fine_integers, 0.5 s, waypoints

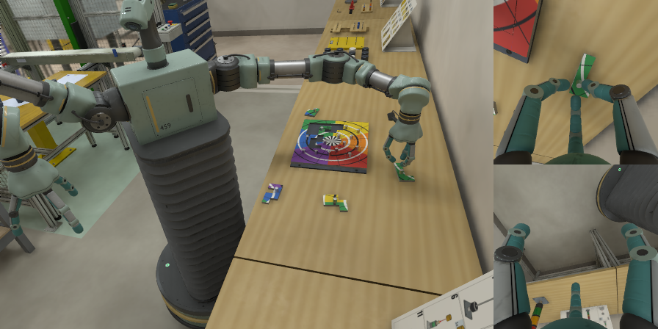R 362 -375 1080, 0 0 -100, 0 100 0, 142, tips 0 -82 147, 71 41 147, -71 41 147. L 476 610 881, -1 -1 -100, -22 97 -1, 22, tips 0 19 146, 17 -10 146, -16 -10 146. Base. Camera 1068 -185 1578, -74 31 -60, 46 88 -11
36153,-37515,108026,1,-31388,-16,14210,0,-8182,14668,7070,4080,14674,-7070,4080,14674,47642,60974,88076,3529,-31141,105,2233,0,1907,14611,1686,-958,14626,-1649,-952,14623,0,0,0

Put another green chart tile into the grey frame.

36132,-37580,108047,-2,-31404,-26,14210,0,-8180,14669,7068,4079,14675,-7068,4079,14675,48990,61401,86876,3570,-31190,-31,2183,0,1916,14611,1635,-910,14623,-1655,-965,14619,-3,0,0
